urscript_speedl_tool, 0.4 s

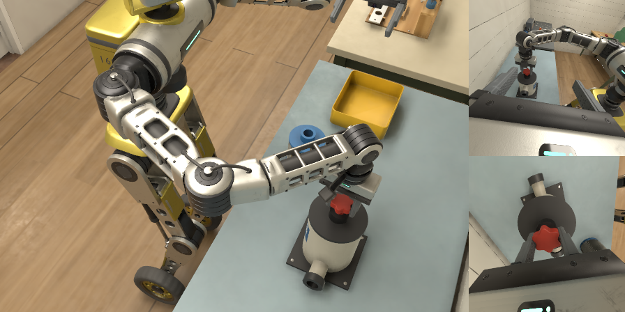R 234 905 577, 0 100 0, -86 0 52, 44. L 269 639 866, -45 33 -83, -87 7 50, 110. Base. Camera 1114, 0 78 62, 100 0 0

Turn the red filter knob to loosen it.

speedl(in_tool([0.000, 0.001, -0.001, -0.02, 0.01, -2.00]), a=5) # right
rq_move(176) # right
speedl(in_tool([0.000, 0.000, 0.000, 0.00, 0.00, 0.00]), a=5) # left
rq_move(0) # left
set_base([0.000, 0.000, 0.000])
